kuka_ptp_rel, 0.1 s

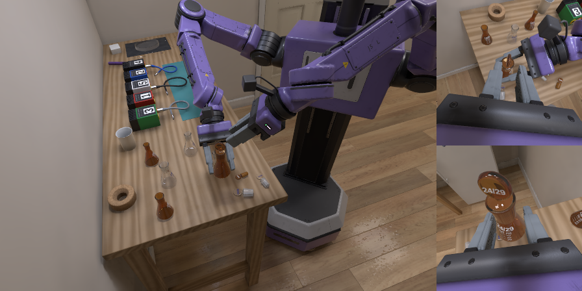R joints 148 60 23 123 75 13 27, 559 -192 125, 67 51 -54, 61 -79 0, 47. L joints 148 -12 32 76 47 -49 129, 544 -158 241, 18 -68 -71, -97 -26 0, 26. Torso joints 630. Camera 958 33 647, -63 -36 -69, -45 89 -6

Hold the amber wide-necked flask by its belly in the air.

R: PTP_REL {A1 -0.08, A2 -0.05, A3 0.09, A4 -0.05, A5 0.12, A6 0.00, A7 -0.07}
R: GRIP(37.5)
L: PTP_REL {A1 -0.02, A2 -0.03, A3 -0.01, A4 -0.05, A5 0.00, A6 -0.02, A7 0.02}
